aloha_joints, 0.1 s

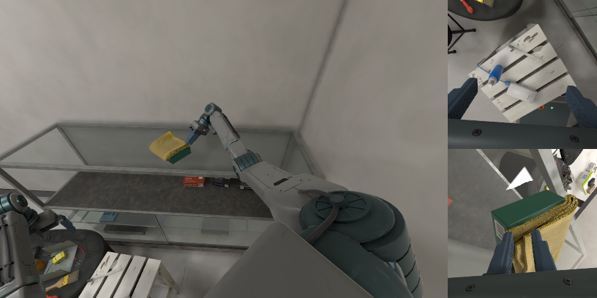R joints 53 25 49 59 -98 165, 769 -390 1105, 23 64 -73, -20 77 61, 22. L joints 44 0 63 0 -107 0, 724 239 990, 0 0 -100, 0 -100 0, 110. Torso joints 894. Camera 121 -60 1617, 58 -52 -62, -67 -75 0
[0.771, 0.000, 1.101, -0.001, -1.869, 0.000, 1.00, 0.927, 0.441, 0.864, 1.027, -1.716, 2.888, 0.20, 0.894]

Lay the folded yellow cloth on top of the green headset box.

[0.770, 0.000, 1.103, -0.001, -1.871, 0.000, 1.00, 0.903, 0.427, 0.905, 1.031, -1.714, 2.918, 0.20, 0.894]
